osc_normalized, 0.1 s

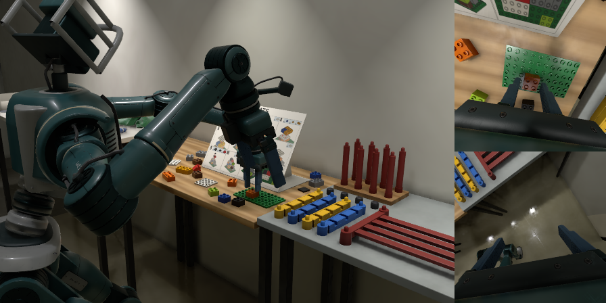R 348 -470 321, 34 0 -94, 0 -100 0, 110. L 618 126 44, 1 0 -100, 33 -94 1, 40. Base. Camera -17 -1174 584, 37 89 -28, 92 -39 -1

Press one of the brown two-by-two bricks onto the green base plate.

[0.000, 0.000, 0.000, 0.000, 0.000, 0.000, -1.00, -0.026, 0.102, 0.056, -0.001, -0.001, -0.030, 0.03, 0.000, 0.000, 0.000]
